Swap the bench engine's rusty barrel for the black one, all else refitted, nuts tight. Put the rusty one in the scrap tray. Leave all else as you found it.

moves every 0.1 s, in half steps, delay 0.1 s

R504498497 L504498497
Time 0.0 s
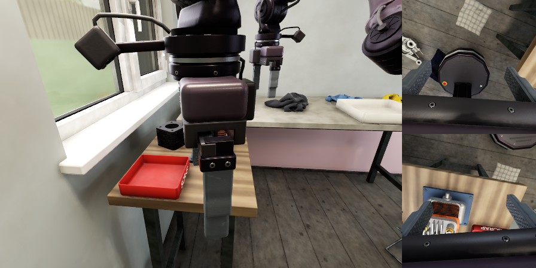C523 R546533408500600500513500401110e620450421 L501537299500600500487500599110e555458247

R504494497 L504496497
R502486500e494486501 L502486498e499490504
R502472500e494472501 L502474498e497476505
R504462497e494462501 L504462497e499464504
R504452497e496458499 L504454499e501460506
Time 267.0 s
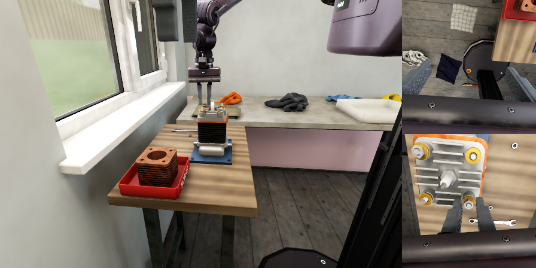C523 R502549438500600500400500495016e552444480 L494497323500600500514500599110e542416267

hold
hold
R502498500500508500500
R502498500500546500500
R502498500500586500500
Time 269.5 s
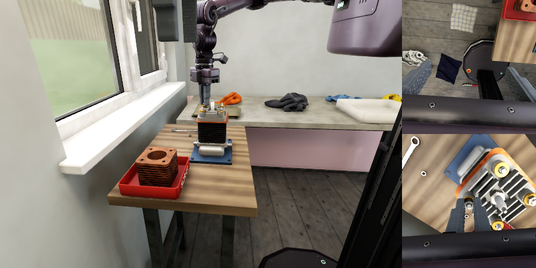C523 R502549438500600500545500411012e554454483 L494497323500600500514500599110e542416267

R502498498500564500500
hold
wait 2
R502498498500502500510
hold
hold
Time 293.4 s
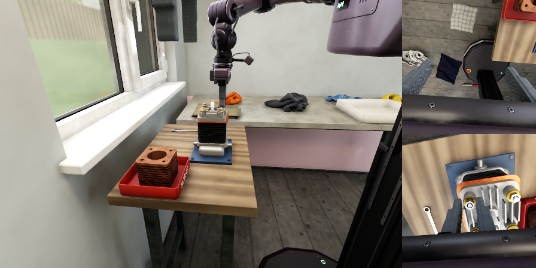C523 R518549436500600500499500400020e563456489 L494497323500600500514500599110e542416267

R502498500500386500500e495490497
R502498500500386500500
R502498500500386500500
R502498500500386500500e493488495
R504500499500386500500
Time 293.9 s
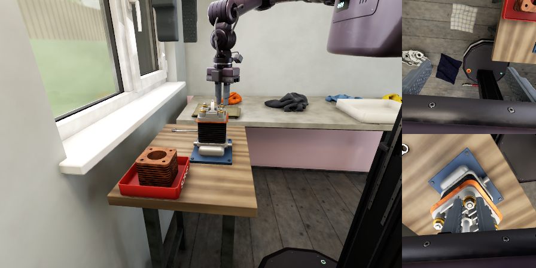C523 R518549436500600500593500463020e562453488 L494497323500600500514500599110e542416267

R504500497500384500500
R502498498500384500500e493488495
R502498500500386502500
R502498500500386502500
R502498500500386500500e493486495
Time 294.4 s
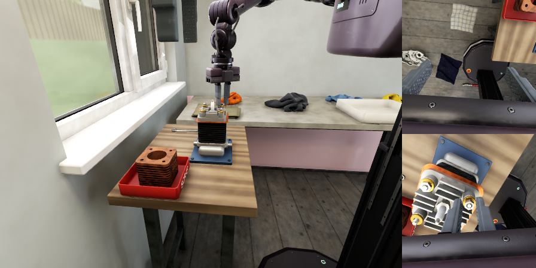C523 R518549435500600500582500557020e562451488 L494497323500600500514500599110e542416267

R502498500500386500500
R502500500500386500500
R504500499500386500500e495486495
R502498500500386500500
R502498500500386500500
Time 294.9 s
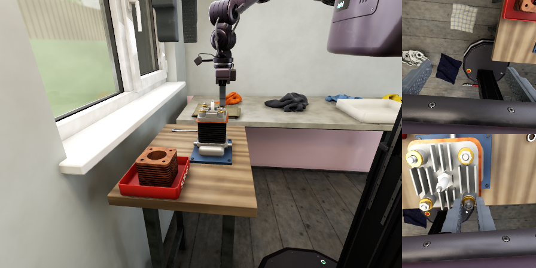C523 R518549436500600500477500597020e561447486 L494497323500600500514500599110e542416267

R502498498500386500500
R502498500500386502500
R502498500500386500500
R502498500500386500500
R502500500500386500500e501510504
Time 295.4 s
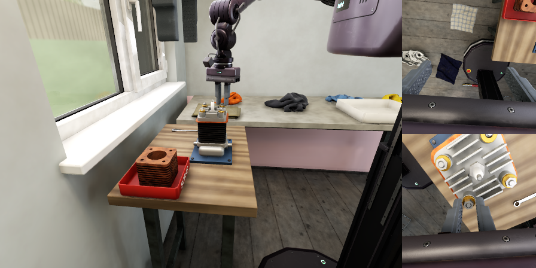C523 R518549435500600500406500535020e560445486 L494497323500600500514500599110e542416267

R502500500500394500480
R502500500500434500500
R502498500
hold
hold
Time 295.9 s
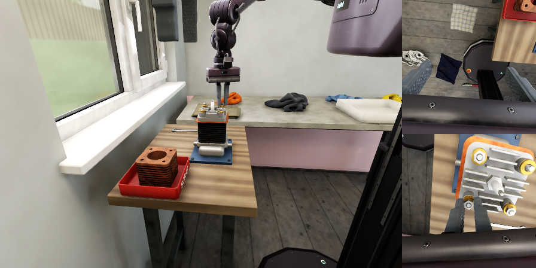C523 R518549436500600500401500484012e561446486 L494497323500600500514500599110e542416267

hold
R502498500500508500500
R502498500500548500500
R502498500500592500500
R502498500500610500500
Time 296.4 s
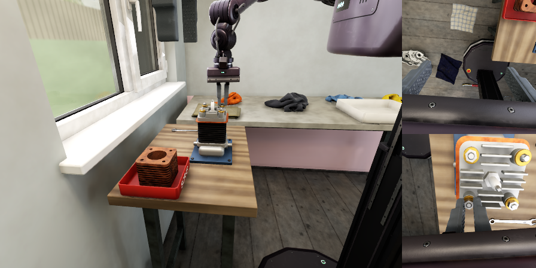C523 R518549436500600500402500521012e561448487 L494497323500600500514500599110e542416267

R502498500500612500500
R500498500500614500500e498508500
R500498500500614500500
R500498500500614500500
R500498500500616500500
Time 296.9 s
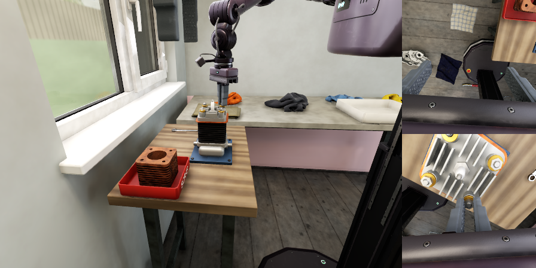C523 R518549435500600500472500596012e562452488 L494497323500600500514500599110e542416267

R500498500500616500500e498506500
R500498500500614500500
R500498500500614500500
R500498500500614500500
R500498502500614500500e498504498
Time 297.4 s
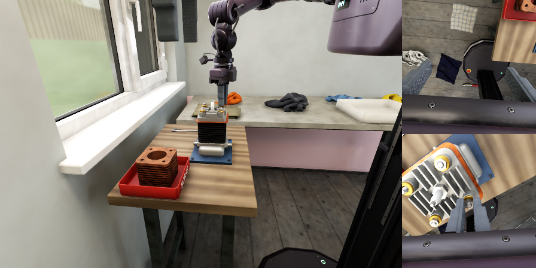C523 R518549435500600500573500569012e562455488 L494497323500600500514500599110e542416267

R500498502500614500500
R500498502500614500500
R500498502500616500500
R500498502500616500500e498506498
R502498502500614500500e495488497
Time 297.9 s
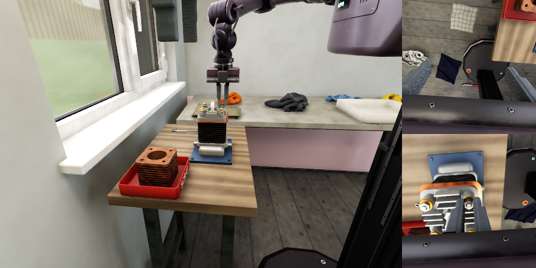C523 R518549435500600500590500457012e563457489 L494497323500600500514500599110e542416267

R502498502500614500500
R502498502500614500500
R502498502500614500500e498504498
R502498502500614500500
R502498502500614500500
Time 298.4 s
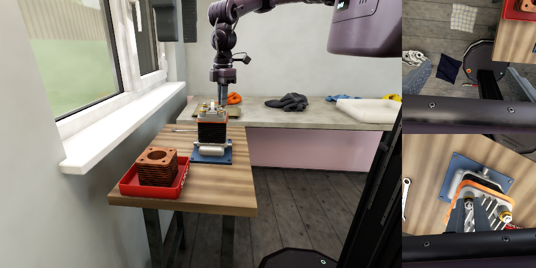C523 R518549435500600500515500401012e563457489 L494497323500600500514500599110e542416267

R502498502500606500510
R502498500500566500508
R502498500500524500500
Re496492499
hold
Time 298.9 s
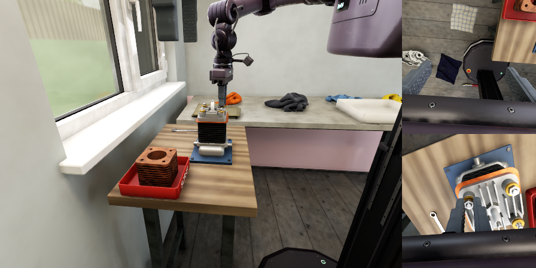C523 R518549436500600500464500407022e563458489 L494497323500600500514500599110e542416267

hold
hold
hold
R504500499500452500500
R502498500500402500500
R502498500500386500500e493490495
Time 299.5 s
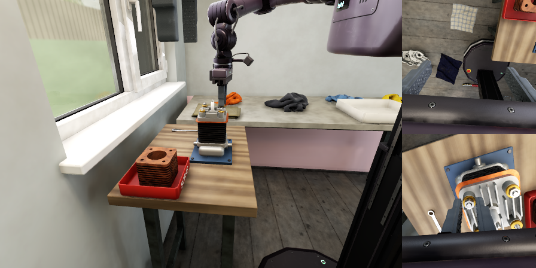C523 R518549436500600500488500401020e563458489 L494497323500600500514500599110e542416267

R502498500500386500500
R502498500500386500500
R502500500502386500500e491488495
R502500500502386500500
R502498498500386500500
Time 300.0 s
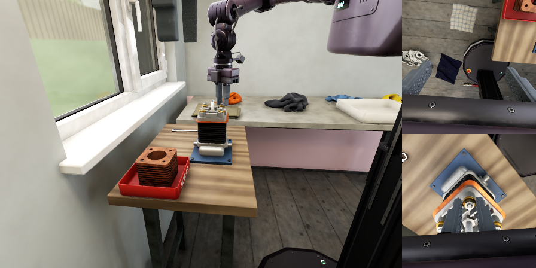C523 R518549436500600500583500444020e562455488 L494497323500600500514500599110e542416267

R502498498500384500500
R502498500500384500500e493486495
R502498500500386500500
R502498500500386502500
R504498499500386500500e495488497
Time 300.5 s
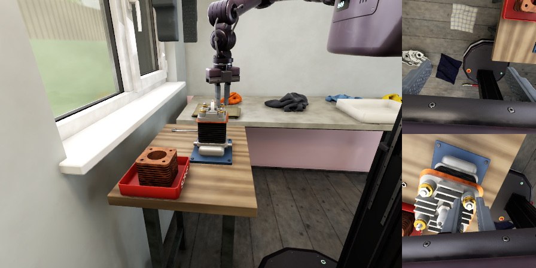C523 R518549435500600500588500548020e562452488 L494497323500600500514500599110e542416267

R504498499500386500500
R502498500500386500500
R502500500500386500500e493488493
R502500500500386500500
R502498500500386500500
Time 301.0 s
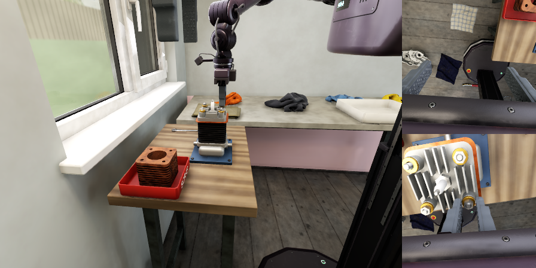C523 R518549436500600500499500600020e561449487 L494497323500600500514500599110e542416267

R502498500500386500500e493486493
R502498500500386500500
R502498500500386500500
R502500498500386500500e498504500
R502500500500386500500
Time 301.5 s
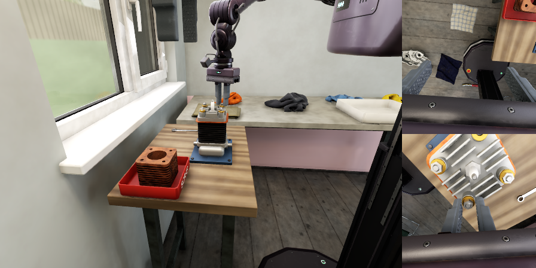C523 R518549436500600500411500545020e560447486 L494497323500600500514500599110e542416267

R504498499500394500480
R502498500500434500500
R502498500500476500500
R502498500
hold
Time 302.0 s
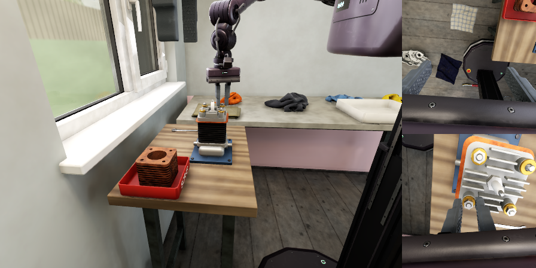C523 R518549436500600500401500484013e560446486 L494497323500600500514500599110e542416267

hold
R502500500500508500500
R502500500500548500500
R502500500500588500500e498508500
R502500500500606500500
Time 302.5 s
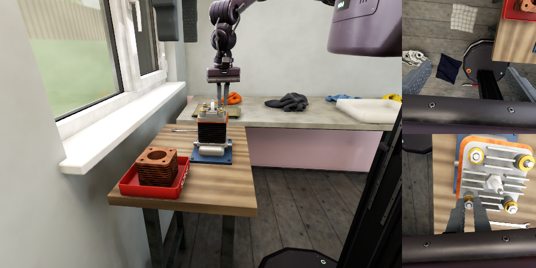C523 R518549436500600500400500509012e561447486 L494497323500600500514500599110e542416267

R502500500500608500500
R500500500500608500500
R500500500500610500500e498508500
R500500500500610500500
R500500500500608502500
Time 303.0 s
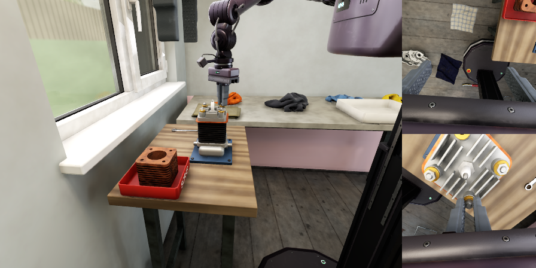C523 R518549435500600500457500590012e561450487 L494497323500600500514500599110e542416267

R500500500500610502500
R500500500500610500500e498506500
R500500500500610500500
R500500500500608500500
R500500502500608500500
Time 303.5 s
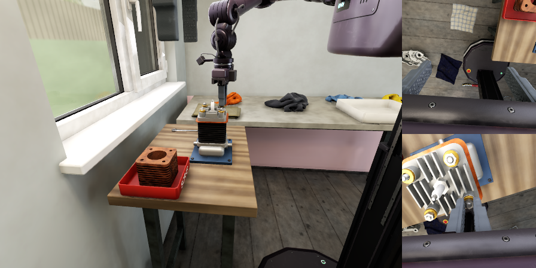C523 R518549435500600500556500583012e562454488 L494497323500600500514500599110e542416267

R500500502500610500500e498508498
R500500502500610500500
R500500502500610500500
R500500502500610500500e498508498
R500500502500608500500
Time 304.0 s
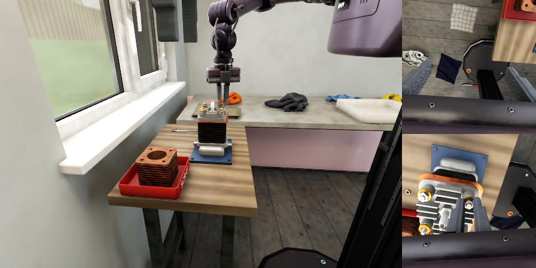C523 R518549435500600499600500493012e563456489 L494497323500600500514500599110e542416267

R502500502502608500500
R502500502502610500500e493492495 Le496500503
R502500502500610500500
R502500502500602500500e495496497
R502500502500564500500
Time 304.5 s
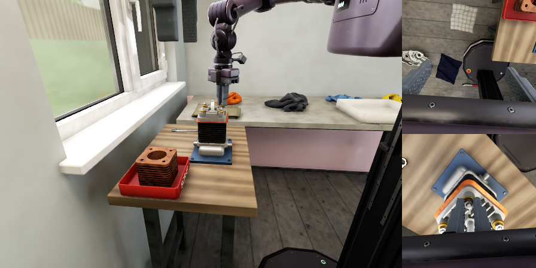C523 R518549435500600500537500407012e563456489 L494497323500600500514500599110e542416267

R502500502500522500500
hold
hold
R502500502500502500510
hold
hold
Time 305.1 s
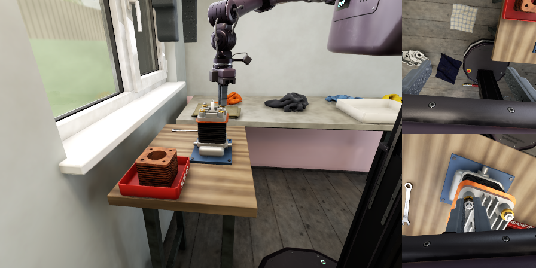C523 R518549435500600500529500404012e563456489 L494497323500600500514500599110e541416267

hold
hold
R502498498
R502490498
R502474498e497480496
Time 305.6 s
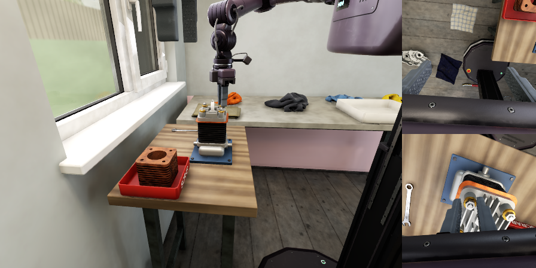C523 R518549436500600500528500404022e563456489 L494497323500600500514500599110e541416267

R493460495500494500500e488460488
R474454490500480500500e476452479
R448462482500462500500e458460468
R425478472502444500500
R412498468502434500500
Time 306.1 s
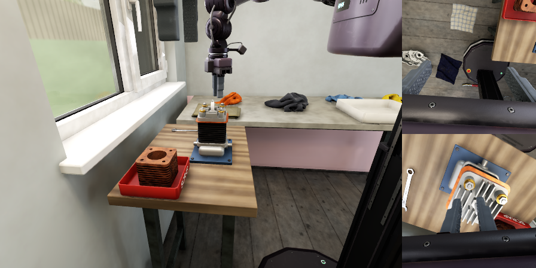C523 R510540433500600500548500412022e555446482 L494497323500600500514500599110e542416267

R409516466500432500500
R414532469500436500500
R421546472500440502500
R429560475498444502500
R438570478498452502500
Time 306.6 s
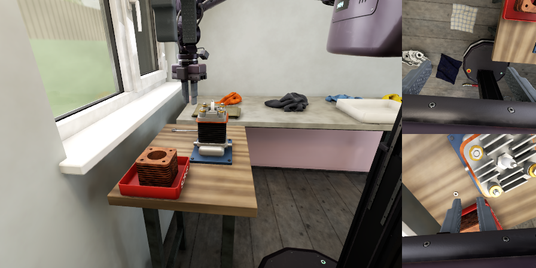C523 R485548424501600500589500455022e537449464 L494497323500600500514500599110e542416267

R447580482500460502500
R457588487500468502500
R470594491500476502500
R481594495500482502500
R489584498500490502500
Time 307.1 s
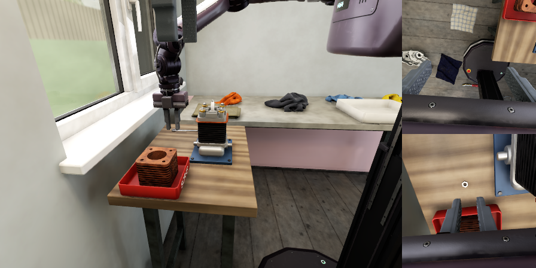C523 R472572420500600500599500486022e528464448 L494497323500600500514500599110e542416266

R498566500500496502500
R502540502
R505516503
hold
hold
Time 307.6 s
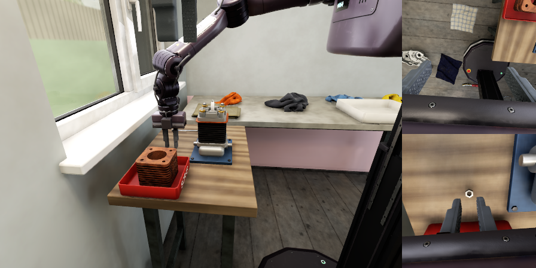C523 R471584419500600500599500490022e528471444 L494497323500600500514500599110e542416266

hold
hold
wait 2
R505498503
hold
hold
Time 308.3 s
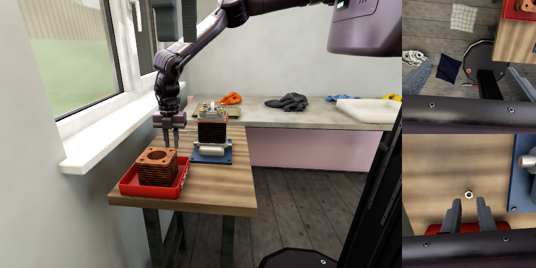C523 R471584420500600500599500489022e528471445 L494497323500600500514500599110e542416266

hold
R502522500
R502544500500502500500
R502544502
R502530500
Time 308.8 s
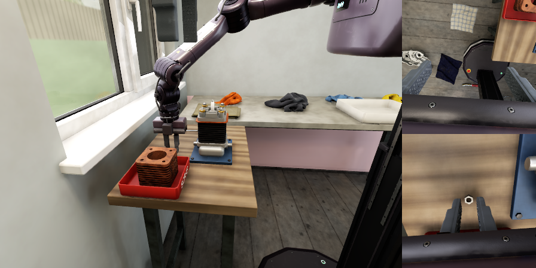C523 R471591420500600500599500489022e528477441 L494497323500600500514500599110e542416266

R504514501
R504502501
R502498502
R502498502500500500478
hold
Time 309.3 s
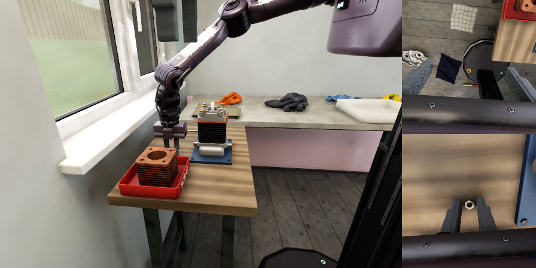C523 R471593420500600500599500489022e528478440 L494497323500600500514500599110e542416266

hold
hold
hold
hold
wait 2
R504490499
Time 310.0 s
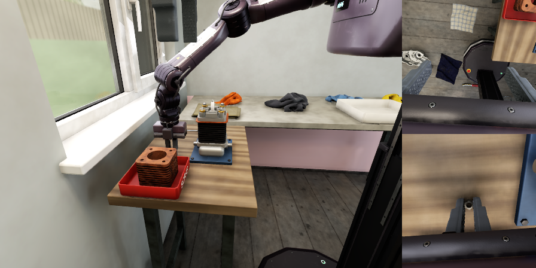C523 R471593420500600500599500489012e528478440 L494497323500600500514500599110e542416266

R504478501500498500500
R506452501500490500500
R510424500498476500500
R521406503500450500500
R529402503500424500500e509430545
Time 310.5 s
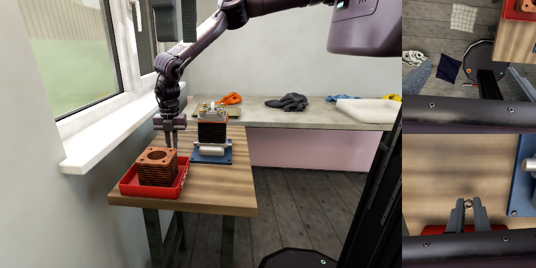C523 R472581420499600500600501503012e529465448 L494497323500600500514500599110e542416266

R533410503500408498500
R535422503500400498500e515444532
R537434502500398500500e516448526
R537442502500398500500e519458527
R535446505500398500500e518462521
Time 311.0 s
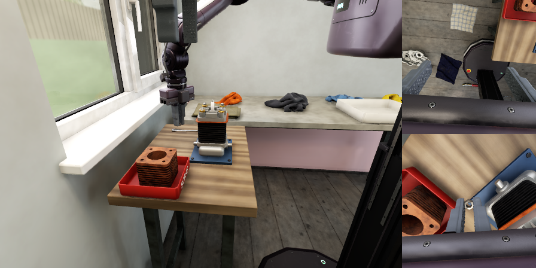C523 R481559420499600500559501581012e534449459 L494497323500600500514500599110e542416267

R537452504500396498500e517468520
R537456502500396500500e517472518
R535462503500396500500e517472516
R537466502500396500500e517480516
R537470502500396500500e516480514
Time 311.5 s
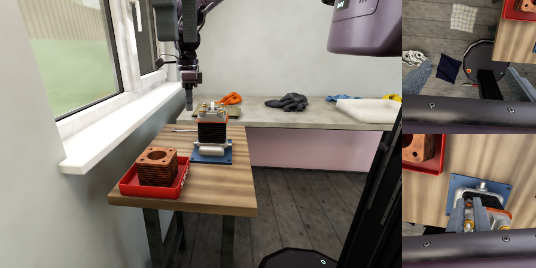C523 R490547421500600500465500594012e540440465 L494497323500600500514500599110e542416267

R535476503500396500500e516482514
R535484501500400500500e512492510
R531502501500414500500e507496507
R523518502500434500500e498502498
R512518502500464500500
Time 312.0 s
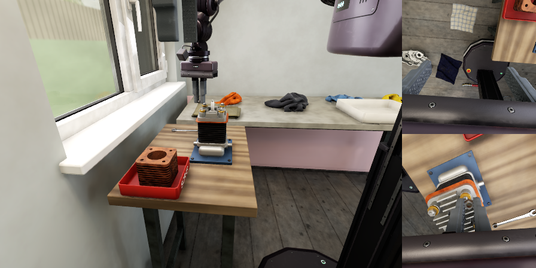C523 R499545421500600500403500526012e544437469 L494497323500600500514500599110e542416267

R506512501
hold
hold
hold
R502498500
hold
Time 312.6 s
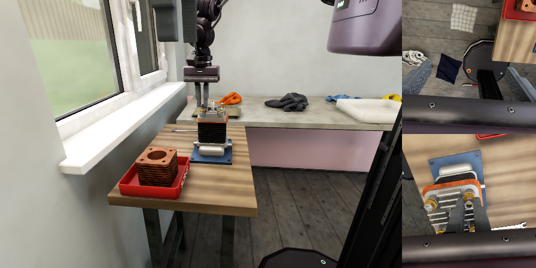C523 R500546421500600500402500522012e543438469 L494497323500600500514500599110e542416267

R500498498
hold
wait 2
R504500501
R504502501
R504506501
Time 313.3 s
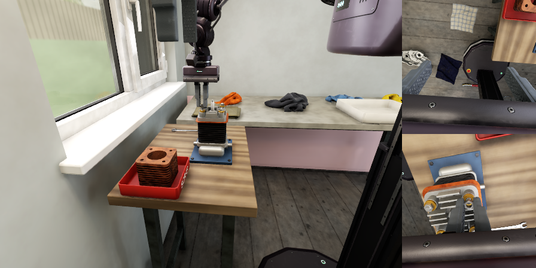C523 R500546421500600500402500522012e543438469 L494497323500600500514500599110e542416267

R502508502
R502508500
R502508500500508500500
R502504500500548500500
R502504500500590500500
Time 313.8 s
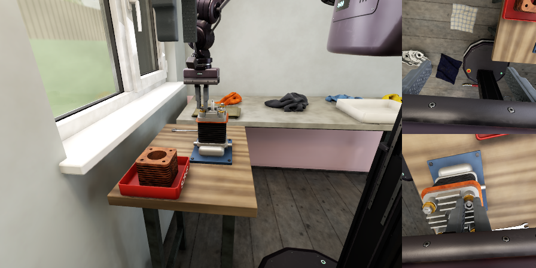C523 R500548421500600500404500529012e543440469 L494497323500600500514500599110e542416267

R502504502500610500500
R502504502500614500500
R504504499500616500500e499522504
R504504499500616500500
R504504499500614500500
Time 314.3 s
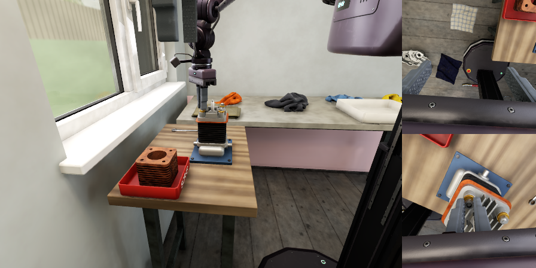C523 R500548421500600500487500599012e544447472 L494497323500600500514500599110e542416267

R504504499500614500500
R504504499500614500500e498520502
R504504499500616500500
R504504499500616500500
R504504499498614500500e498506498
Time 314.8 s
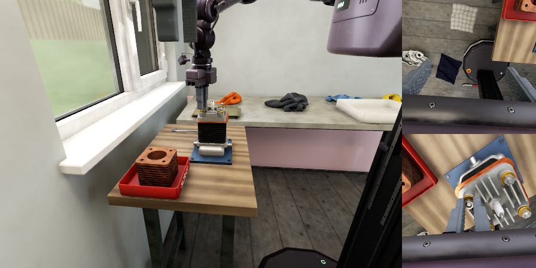C523 R500548421500600500581500558012e544452474 L494497323500600500514500599110e542416267

R504502499498614500500
R502502500500614500500e495500495
R502502500500616498500e495496495
R502502500498616500500
R502502500500614500500e498500498
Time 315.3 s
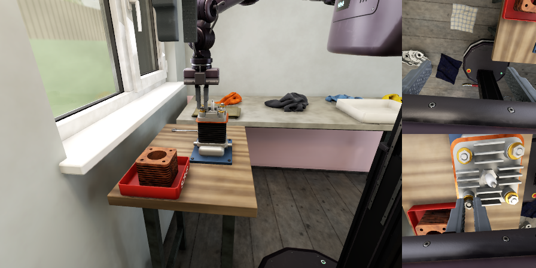C523 R500548421500600500594500466012e544453474 L494497323500600500514500599110e542416267

R502502500500614500500e495496495
R502502500500614500500
R502502500500616500500e498502498
R502502500498616500500e500498500
R502502500500606500500
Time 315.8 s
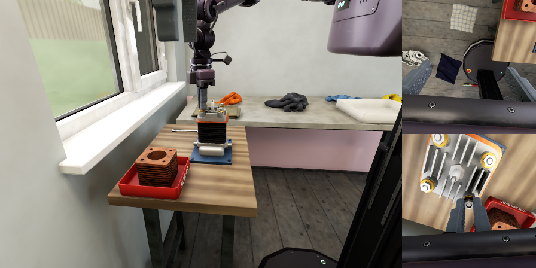C523 R500548421500600500503500400012e544452474 L494497323500600500514500599110e542416267

R502502500500566500500
R502500500498524500500
hold
hold
R502500500500500500510
